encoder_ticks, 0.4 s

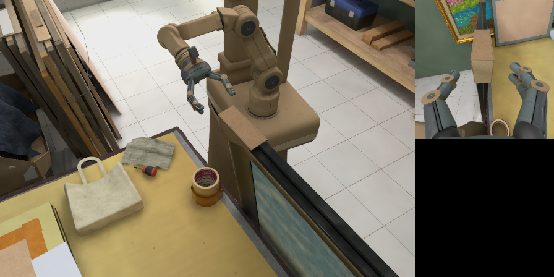R joints 92 17 80 26 125 -47, 260 -266 478, 93 19 -31, 16 -98 -13, 76, tips 0 -46 122, 10 44 123, -10 44 123. Torso joints 476. Camera 892 -524 1066, -64 24 -73, 37 93 -2
3092,2242,2961,2348,3465,1511,76,0,-46,122,10,44,123,-10,44,123,476

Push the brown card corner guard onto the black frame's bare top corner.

done
